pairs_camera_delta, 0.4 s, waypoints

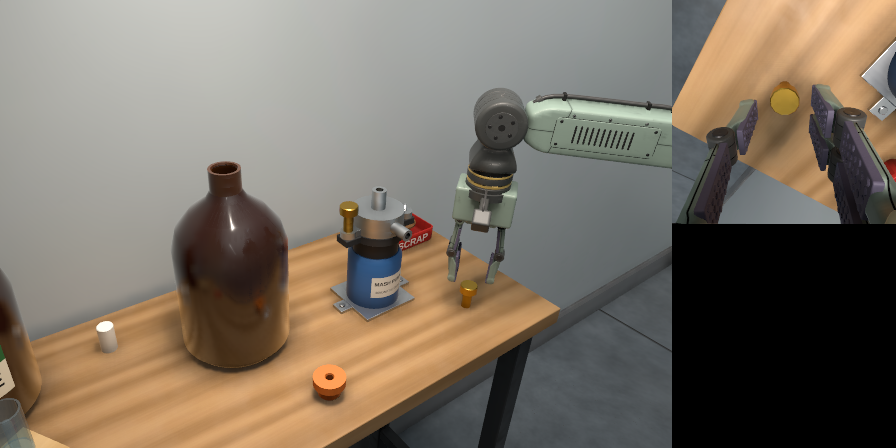R 214 69 899, -3 86 51, -95 -18 25, 44. Base. Camera 584, 3 -86 -51

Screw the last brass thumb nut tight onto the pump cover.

position x=-2 y=+24 z=+15 rotation rx=-0.2 ry=-1.2 rz=-0.6
